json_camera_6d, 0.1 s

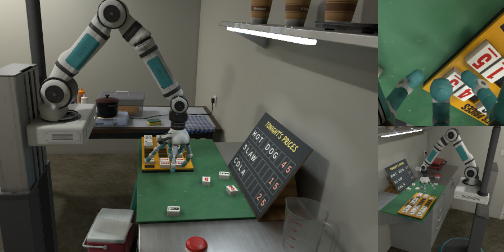R -54 149 1352, -6 94 32, 8 -32 94, 102, tips 0 -119 127, 112 -36 129, 22 30 147, 13 -17 93, -31 -10 146. Base. Camera 653, 5 -95 -32
{"arm": {"position": [-0.054, 0.149, 1.352], "rotation": [-0.995, -0.083, 0.058, 0.081, -0.317, 0.945], "gripper": 0.102, "thumb": [0.000, -0.119, 0.127], "index": [0.112, -0.036, 0.129], "middle": [0.022, 0.030, 0.147], "ring": [0.013, -0.017, 0.093], "little": [-0.031, -0.010, 0.146]}, "base": [0.000, 0.000, 0.000]}

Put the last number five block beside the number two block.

{"arm": {"position": [-0.010, 0.158, 1.329], "rotation": [-0.906, -0.177, 0.384, 0.420, -0.273, 0.865], "gripper": 0.102, "thumb": [0.000, -0.118, 0.127], "index": [0.112, -0.036, 0.130], "middle": [0.022, 0.030, 0.146], "ring": [0.013, -0.016, 0.093], "little": [-0.031, -0.010, 0.146]}, "base": [0.000, 0.000, 0.000]}
